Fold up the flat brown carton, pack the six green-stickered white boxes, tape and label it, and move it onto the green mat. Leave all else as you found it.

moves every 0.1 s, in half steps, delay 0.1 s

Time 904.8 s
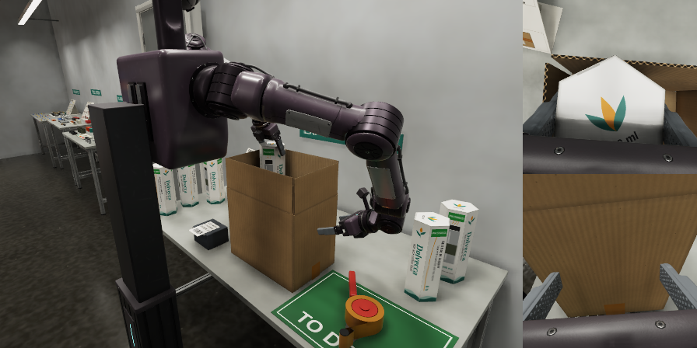C519 R554622479439542567574500568110e553528396 L511584554532590528566500425093e437482568

L494598500e523588519
L493592501e515588516
L494582500e508580512
L496566498
L496552498e507546502
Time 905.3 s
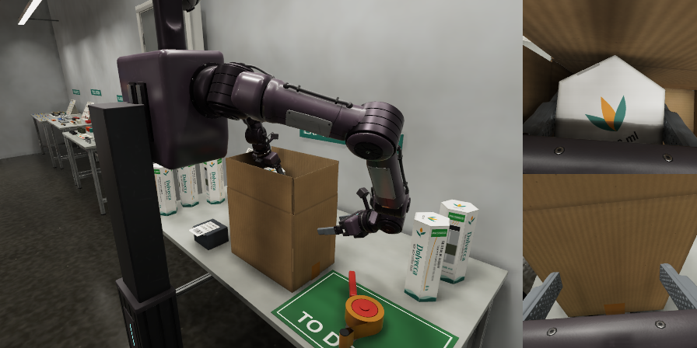C519 R554622479439542567574500568110e553528396 L511611554532591528566500425093e441503572

L496534498e500538503
L497520500499500501514e497530503
L497508500499500501508
L497498500500500500500
L496496498
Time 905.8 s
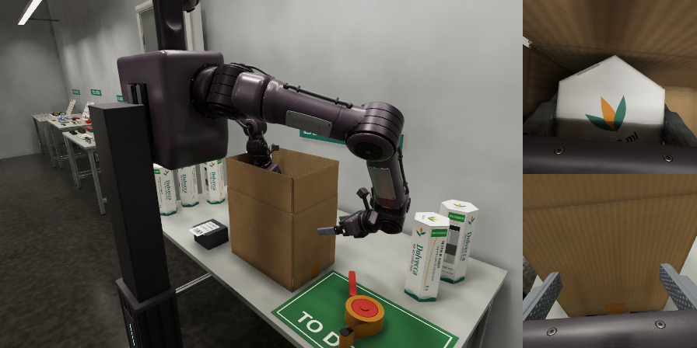C519 R554622479439542567574500568110e553528396 L511618554531591528566500425097e441509572

L496496498
L496478501
L497456500
L496432496
L497416491
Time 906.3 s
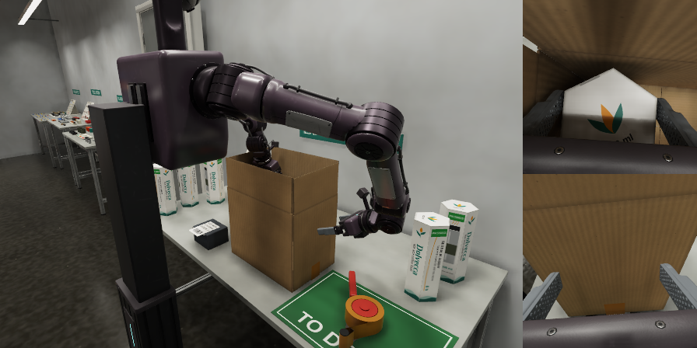C519 R554622479439542567574500568110e553528396 L511611554531591528566500425101e438505573

L499402484
L501394477e496442493
L502390476e502440487
L503392477e496440487
L502392487
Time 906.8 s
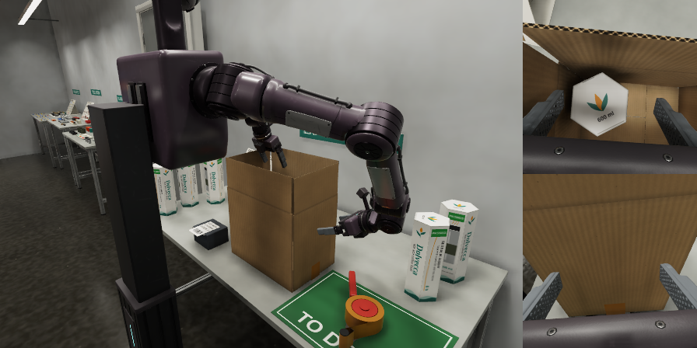C519 R554622479439542567574500568110e553528396 L512583549532591528566500425101e436489571

L499398496e482442487
L496436501e489460488
hold
L497500500
hold
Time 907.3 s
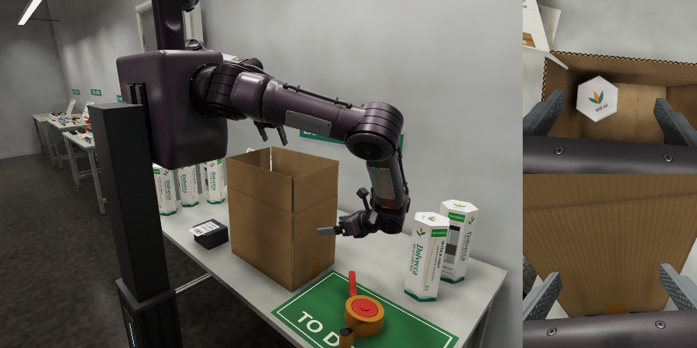C519 R553622479439542567574500568110e553528396 L512566548531591528566500425101e433481569

hold
hold
L493498501
L491498503
L491500503
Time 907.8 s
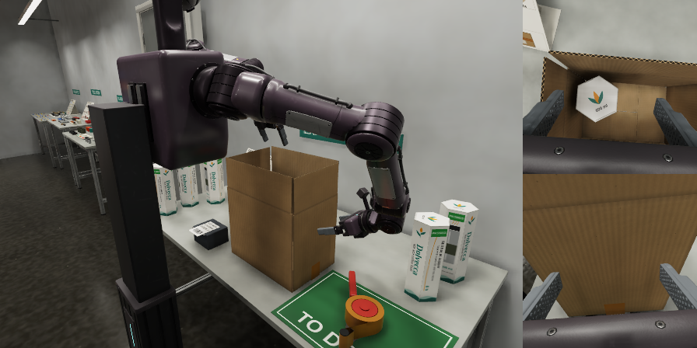C519 R554622479439542567574500568110e553528396 L512566548531591528566500425101e433481569

hold
hold
L497498500
L491498505499500499509
L462494533497504494500
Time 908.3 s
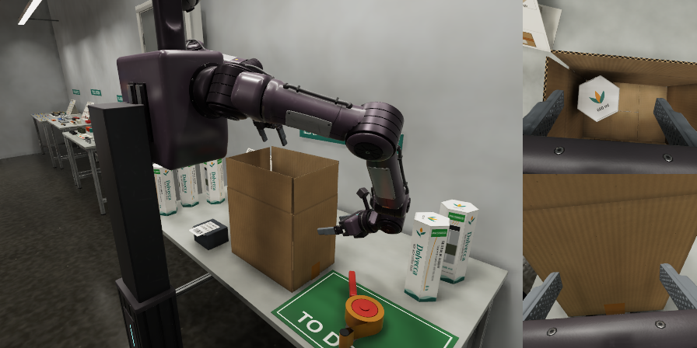C519 R554622479439542567574500568110e553528396 L511567549531591528566500425101e432481570

L430490566496508490500
L413490580493508487500
L409492578493508487500e337544511
L410494577495508489500
L414496572495506491500
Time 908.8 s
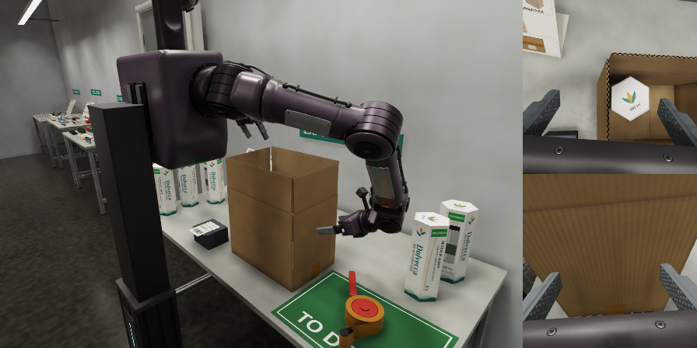C519 R553622479439542567574500568110e553528396 L489564568543588520560489421110e389492574

L414498570495506491500
L413500568496506493500
L409502569496504493500
L406504569496504493500
L405506568497504494500
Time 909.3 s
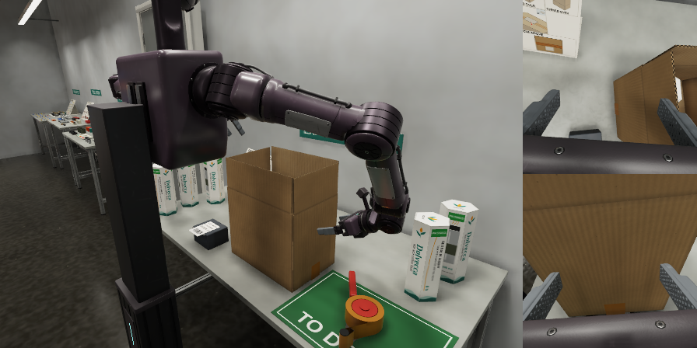C519 R553622479439542567574500568110e553528396 L465565588550585514555481418110e359512559

L406506567497504494500e456546451
L406508564e469542458
L405510562499502496500e476524465
L405514559497502497500e478502471
L402514559499500499500e482488478
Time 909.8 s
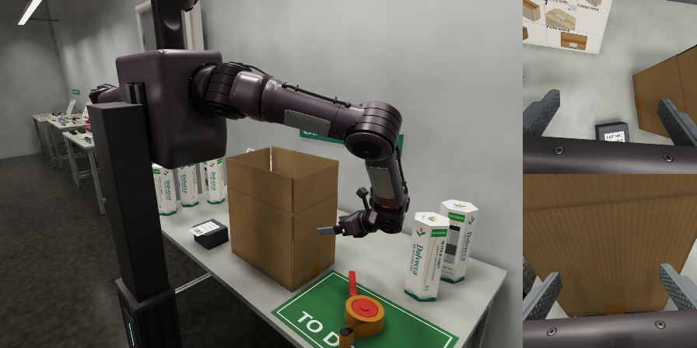C519 R553622479439542567574500568110e553528396 L439568606555583510551476417110e349521547

L401514558e488482487
L402518557500500500500e493474496
L402520557500498500500
L401522555
L401526552503496503500
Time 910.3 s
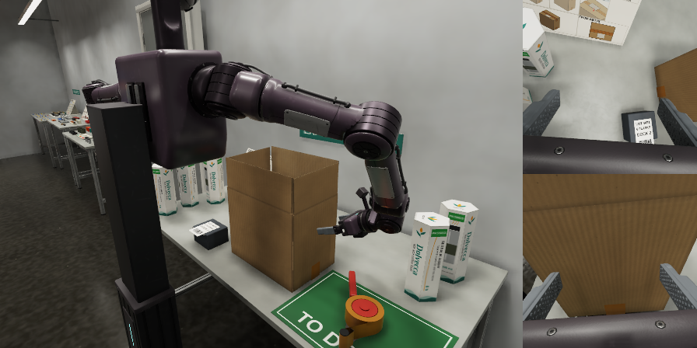C519 R553622479439542567574500568110e553528396 L411573622555583510552475418110e347516545

L399530551503494506500
L400532548504492507500
L400536545505492509500e515496522
L400544542507488510500
L401552541509484516500
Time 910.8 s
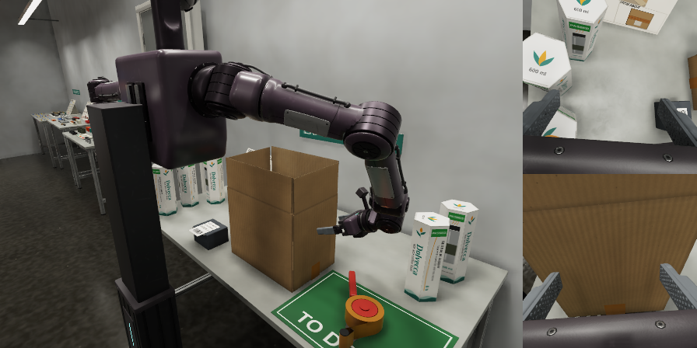C519 R553622479439542567574500568110e553528396 L383584636549585517559482421110e350513549

L407566530512478524500
L422570519515474527500
L455544507512480519500
L486514500
hold
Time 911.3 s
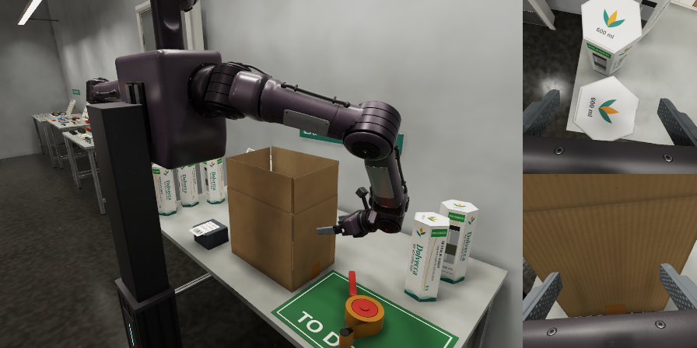C519 R553622479439542567574500568110e553528396 L367597641531590532572500431110e348514546

hold
hold
hold
hold
L503496494
